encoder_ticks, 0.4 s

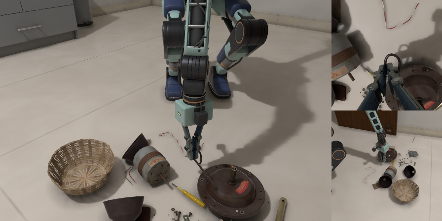R joints 16 98 1 63 2 16 -38, 529 -126 98, 7 2 -100, -33 94 -1, 5. Torso joints 6. Camera 1139 -259 636, -85 7 -53, 8 100 0
2232,3164,2064,2764,2075,2226,1613,5,6

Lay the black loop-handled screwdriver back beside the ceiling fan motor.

2314,3164,2075,2816,2051,2179,1564,0,6
